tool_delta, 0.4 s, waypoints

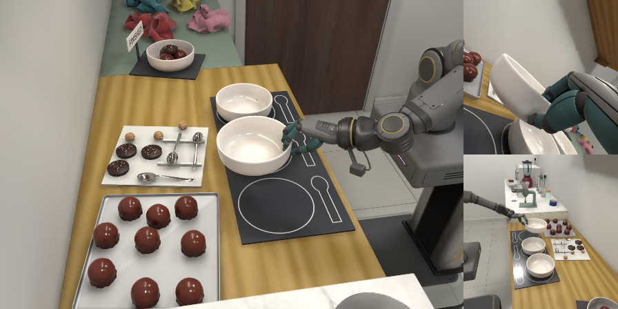R 124 562 695, -53 81 24, -74 -58 33, 3, tips 11 29 104, 17 44 105, 3 46 105. Base. Camera 697, 0 64 77, 100 0 0

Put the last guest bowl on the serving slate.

R534418498499504496497t504516494i500492497m500494497 B500500500
